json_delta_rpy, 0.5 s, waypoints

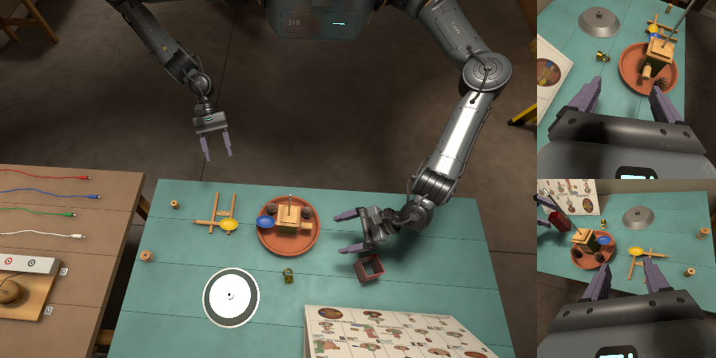R 453 -275 200, 77 29 -57, 35 -94 0, 56. L 653 100 134, 10 -78 -62, -99 -14 1, 84. Base. Camera 953 -59 995, -47 -7 -88, -9 100 -3

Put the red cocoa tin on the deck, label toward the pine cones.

{"right": {"position": {"x": 0.1, "y": -0.2, "z": 0.0}}, "left": {"position": {"x": 60.4, "y": 112.2, "z": -8.1}, "rotation": {"roll": 5.0, "pitch": -0.1, "yaw": 11.2}, "grip": 0.86}}
